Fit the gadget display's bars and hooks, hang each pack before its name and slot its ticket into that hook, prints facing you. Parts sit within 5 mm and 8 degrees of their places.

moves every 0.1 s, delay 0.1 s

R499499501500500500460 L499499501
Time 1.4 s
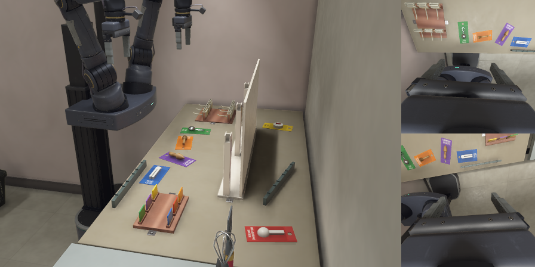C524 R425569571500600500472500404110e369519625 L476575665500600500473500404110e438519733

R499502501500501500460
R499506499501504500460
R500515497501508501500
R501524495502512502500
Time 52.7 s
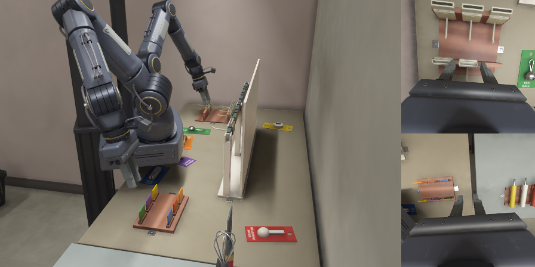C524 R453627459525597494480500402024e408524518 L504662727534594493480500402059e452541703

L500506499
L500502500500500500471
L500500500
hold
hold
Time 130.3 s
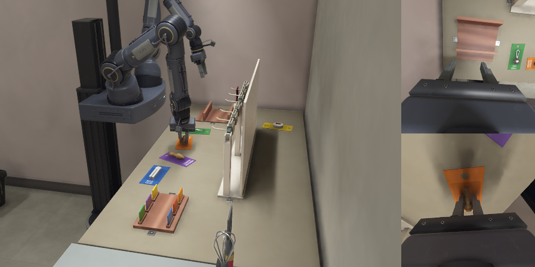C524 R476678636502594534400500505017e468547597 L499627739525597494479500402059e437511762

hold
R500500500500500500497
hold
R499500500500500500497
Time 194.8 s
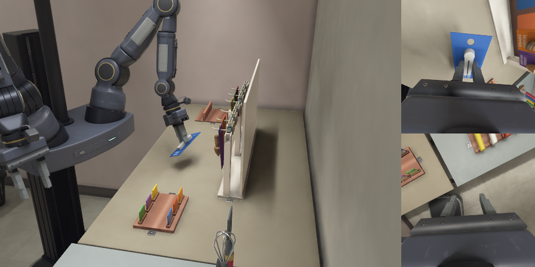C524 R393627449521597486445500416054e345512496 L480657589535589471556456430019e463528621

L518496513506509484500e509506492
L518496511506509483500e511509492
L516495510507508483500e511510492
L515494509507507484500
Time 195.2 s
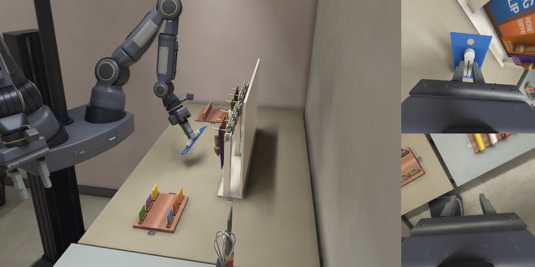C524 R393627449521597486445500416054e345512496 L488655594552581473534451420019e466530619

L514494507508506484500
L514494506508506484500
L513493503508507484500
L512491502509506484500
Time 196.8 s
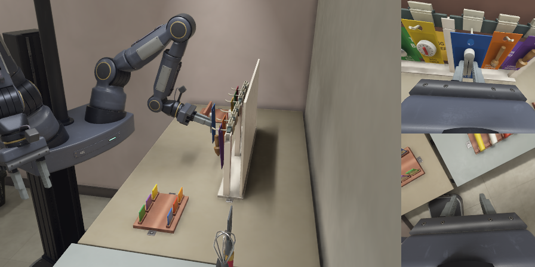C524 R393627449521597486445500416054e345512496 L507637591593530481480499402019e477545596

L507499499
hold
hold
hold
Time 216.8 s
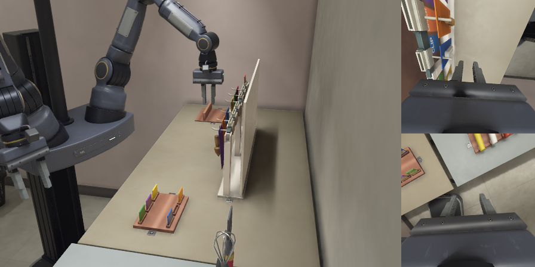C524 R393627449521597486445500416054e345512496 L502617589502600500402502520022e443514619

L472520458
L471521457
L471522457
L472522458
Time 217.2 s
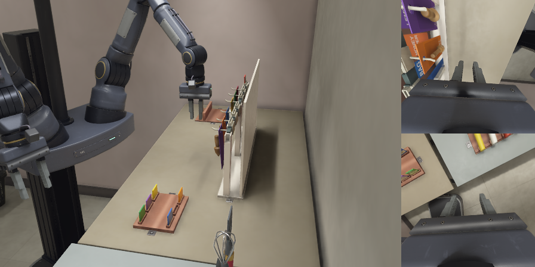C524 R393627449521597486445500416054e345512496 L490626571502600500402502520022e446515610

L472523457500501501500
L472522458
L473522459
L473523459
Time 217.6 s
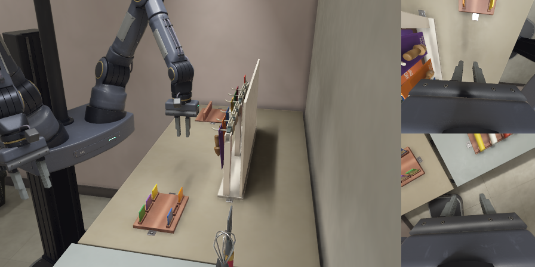C524 R393627449521597486445500416054e345512496 L478636553501600501402501521022e449518595

L473523460
L472523459
L473523459
L473525460499500501500
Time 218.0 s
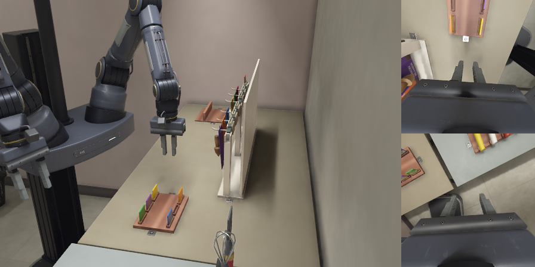C524 R393627449521597486445500416054e345512496 L467646535501600501402501520022e448524578

L477526466
L483529475
L489529485
L495522494
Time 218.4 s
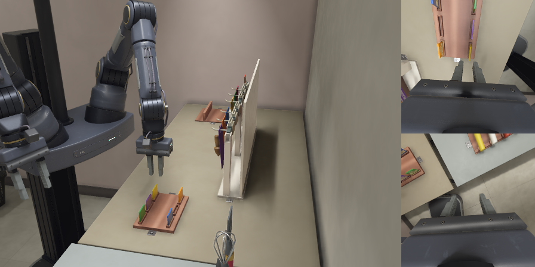C524 R393627449521597486445500416054e345512496 L458657521500600500402500520022e446533562

L499514499
L500506502
hold
hold
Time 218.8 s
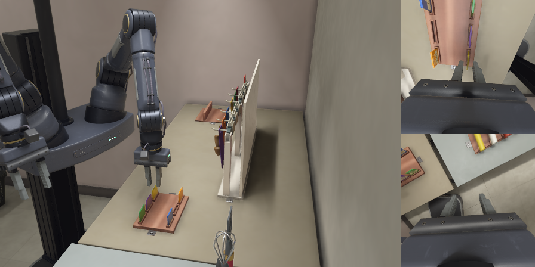C524 R393627449521597486445500416054e345512496 L456664519500600500402500520022e447538557

hold
L501504501
L502509501
L501512501
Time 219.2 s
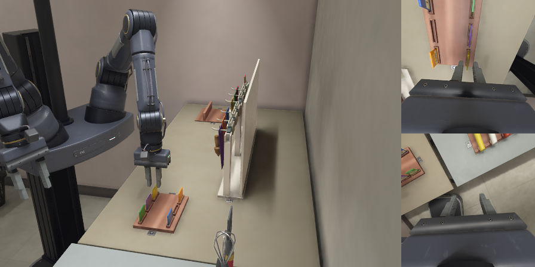C524 R393627449521597486445500416054e345512496 L456666519500600500402500520022e447538557

L500510501500500500497
L500507501
L500503501
hold
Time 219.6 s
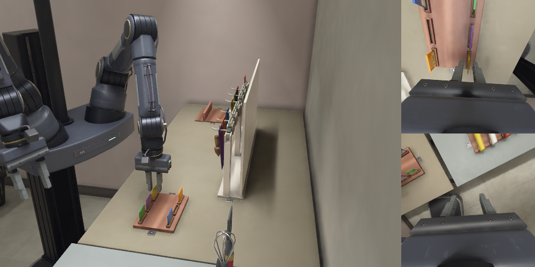C524 R393627449521597486445500416054e345512496 L457670519500600500402500520022e448542555

L499500501500500500497
L500499501500500500497
hold
L500499501500500500497
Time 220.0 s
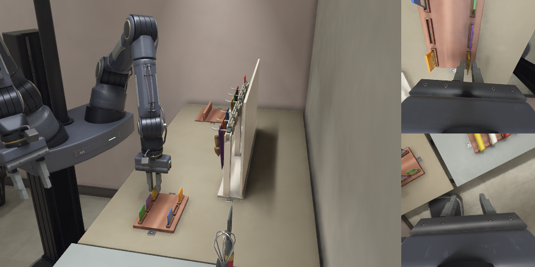C524 R393627449521597486445500416054e345512496 L457670519500600500402500520016e448542554

hold
L499499501500500500497
hold
L500499501500500500497
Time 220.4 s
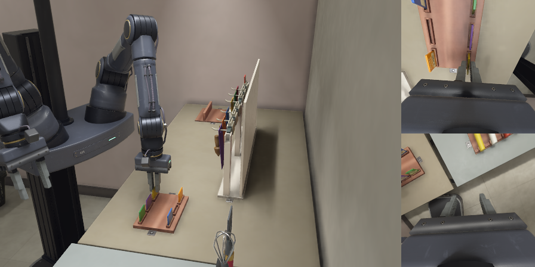C524 R393627449521597486445500416054e345512496 L457670519500600500402500520010e448542555

hold
L500500501500500500497
hold
hold
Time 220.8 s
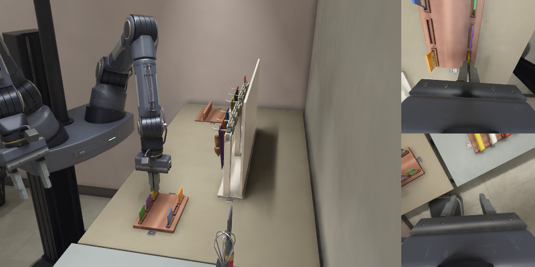C524 R393627449521597486445500416054e345512496 L457670519500600501402500520004e448542555

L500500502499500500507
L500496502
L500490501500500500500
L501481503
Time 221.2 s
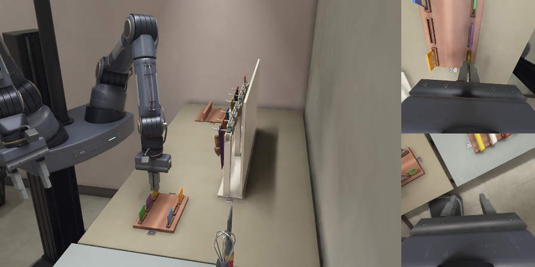C524 R393627449521597486445500416054e345512496 L457669519500600500402500520004e448541555

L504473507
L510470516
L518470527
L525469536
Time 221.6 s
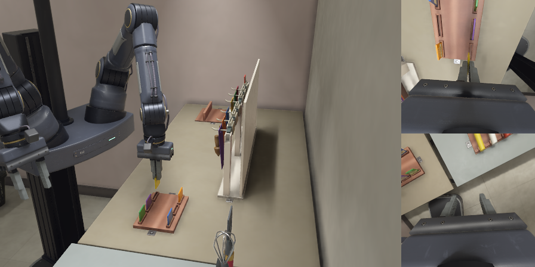C524 R393627449521597486445500416054e345512496 L460658523500600500402500521004e448534562

L528468540
L528468540
L528469539
L530468539
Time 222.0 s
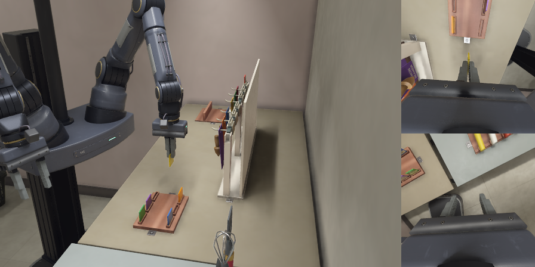C524 R393627449521597486445500416054e345512496 L471645539500600500402500521004e451525580

L530468539500499499500
L531468539
L530469539
L531469538
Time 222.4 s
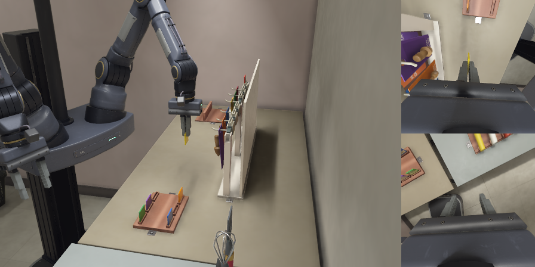C524 R393627449521597486445500416054e345512496 L484632555501600499402501520004e451519598

L532468539
L532470538
L532470539
L532472538
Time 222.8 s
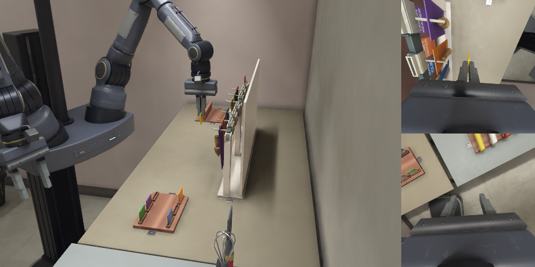C524 R393627449521597486445500416054e345512496 L498619571501600499402501520004e448516611

L532473538
L534474540500500499500
L534476541
L534478542
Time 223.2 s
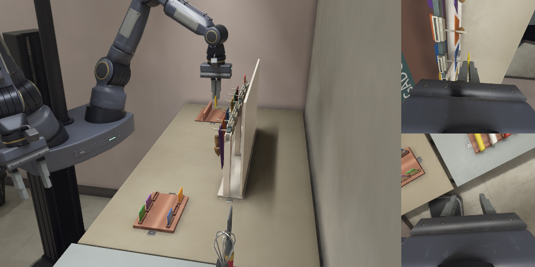C524 R393627449521597486445500416054e345512496 L512608587501600499402501520004e447516618

L533481542500500499500
L533486543
L534492545501500498500
L531500542e518512500
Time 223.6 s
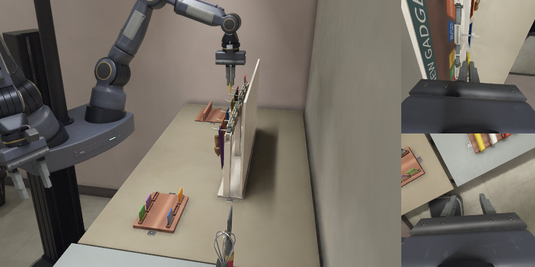C524 R393627449521597486445500416054e345512496 L526601604502600499402502520004e451518621

L526507536
L517511524500501499500
L507513512
L501510503500500499500
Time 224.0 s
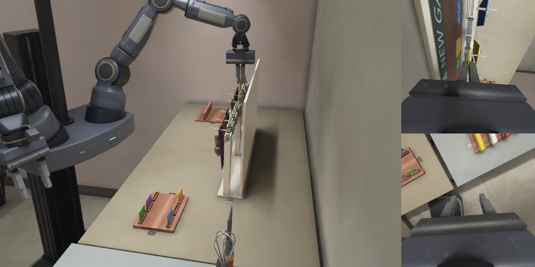C524 R393627449521597486445500416054e345512496 L536604617503600500402503521004e458524621

L499504500
hold
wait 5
L499501500
L499502500
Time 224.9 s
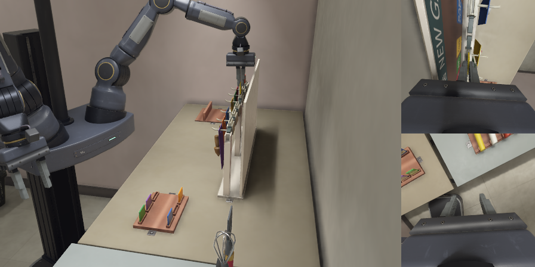C524 R393627449521597486445500416054e345512496 L536606617504600500402504520004e459524622

L500504500
L500505501
L499505501
L498505501
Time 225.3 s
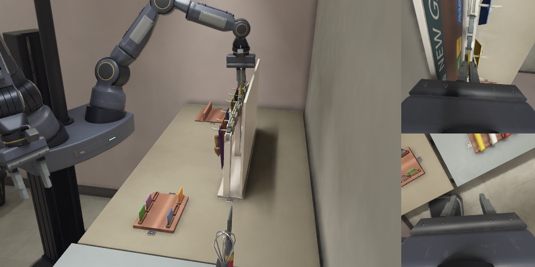C524 R393627449521597486445500416054e345512496 L537608617504600500402504520004e460525622

L498505500
L498504500
L498503500
hold
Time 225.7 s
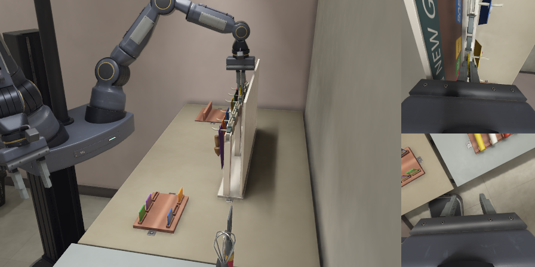C524 R393627449521597486445500416054e345512496 L536610617504600500402504520004e460525622

hold
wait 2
L499500501500500500518
hold
hold
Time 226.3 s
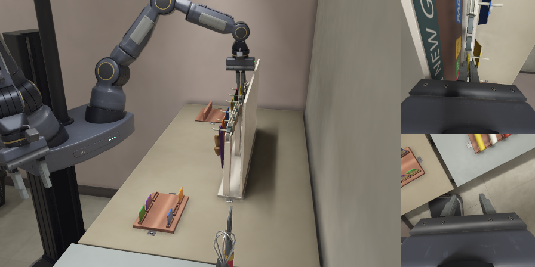C524 R393627449521597486445500416054e345512496 L536610617504600500402504520004e460525622

hold
hold
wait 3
L499496500
L499489500
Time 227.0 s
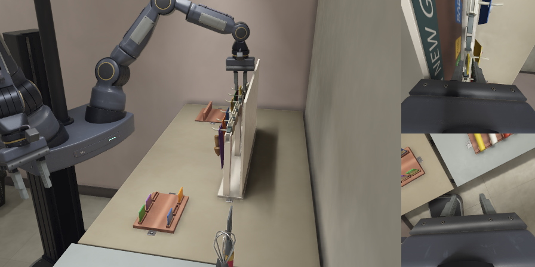C524 R393627449521597486445500416054e345512496 L536611618504600500402504520022e460525622

L497483497
L494479492
L488480481
L481486467
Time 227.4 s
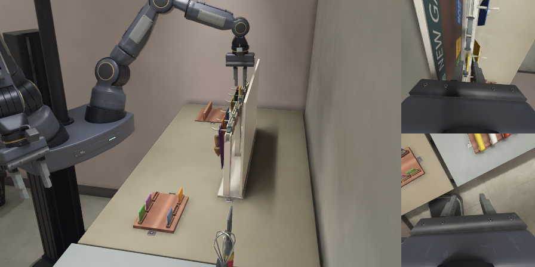C524 R393627449521597486445500416054e345512496 L535605616504600500402504520022e458523622

L474496457
L471502452
L471507451
L471511451500500501500
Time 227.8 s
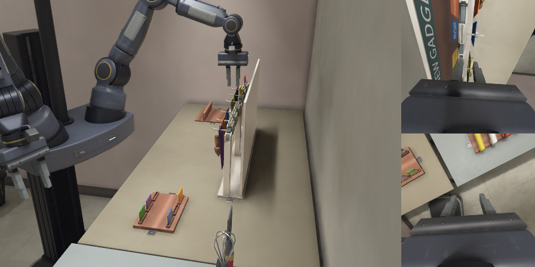C524 R393627449521597486445500416054e345512496 L526602600504600500402504520022e452519619

L471513452
L470515451
L470516452
L470517453
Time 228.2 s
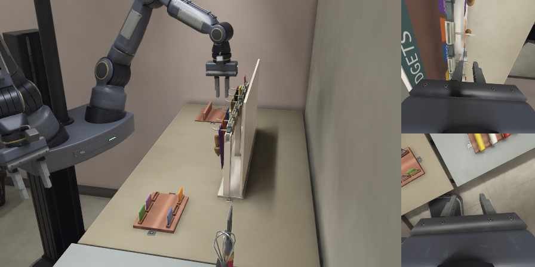C524 R393627449521597486445500416054e345512496 L514607579503600500402503520022e450517614

L471517454
L470518454
L470519454
L470519455499500501500
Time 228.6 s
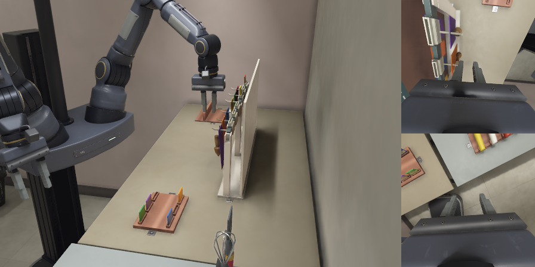C524 R393627449521597486445500416054e345512496 L502615559503600500402503520022e450517606

L470520455
L470521455
L470521456
L470522455
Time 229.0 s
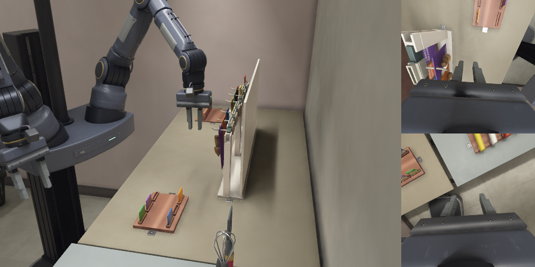C524 R393627449521597486445500416054e345512496 L489624540502600500402502520022e451520593

L469522456500500501500
L469523458
L469524457
L469524459
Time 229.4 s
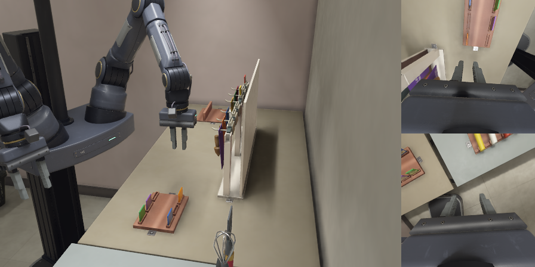C524 R393627449521597486445500416054e345512496 L477634521501600500402501520022e451526577

L468524460
L466526459
L467527461
L467528463499500501500
